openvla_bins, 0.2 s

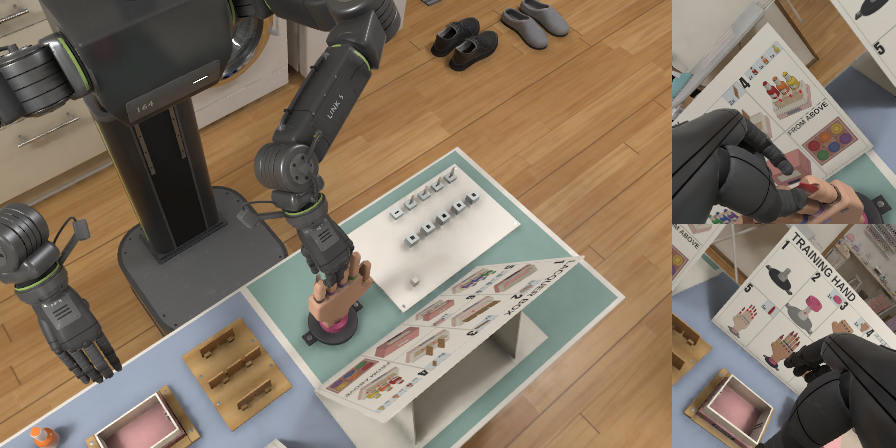R -344 169 864, -4 53 85, 62 68 -39, 81, tips 13 -10 103, 18 89 104, 3 90 105, -11 90 102, -24 88 86. L -23 80 944, -5 50 87, -67 -66 34, 7, tips 13 -25 105, 13 -53 105, 5 -37 63, -9 -34 55, -18 -33 49. Base. Camera 1880, 4 -53 -85

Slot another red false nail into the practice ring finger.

128 128 128 128 128 128 255 128 128 128 128 128 128 128 128 128 128 128 128 128 128 128 121 108 132 128 128 128 24 128 128 128 128 128 128 128 128 128 128 128 128 128 128 128 128 128 128
